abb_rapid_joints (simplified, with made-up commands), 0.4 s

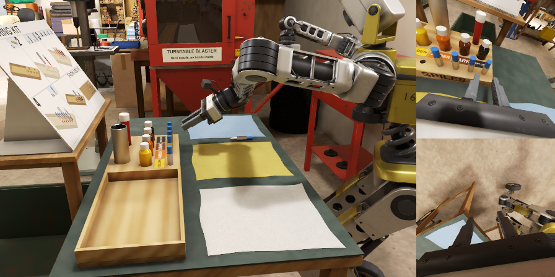R joints 90 75 -69 105 -73 106 -70, 376 -345 163, -5 20 -98, -97 -25 0, 51. L joints 109 37 -126 111 -144 75 -60, 566 221 89, 79 30 -54, 42 -90 10, 27. Torso joints 307. Base. Camera 75 1131 453, 38 -84 -37, -91 -41 -1
T_ROB_R: MoveAbsJ [89.6,75.4,-69.0,104.7,-72.5,106.3,-70.4], v10, fine, tool0;
T_ROB_R: g_MoveTo 50.8;
T_ROB_L: MoveAbsJ [109.4,37.0,-125.8,111.3,-144.0,74.9,-59.9], v10, fine, tool0;
T_ROB_L: g_MoveTo 26.8;
Set_torso [306.9];
Set_base [0.0,0.0,0.0];

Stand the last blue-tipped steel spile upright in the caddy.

T_ROB_L: MoveAbsJ [106.9,36.2,-120.2,111.9,-139.9,80.5,-47.5], v60, fine, tool0;
Set_base [0.1,0.0,0.0];
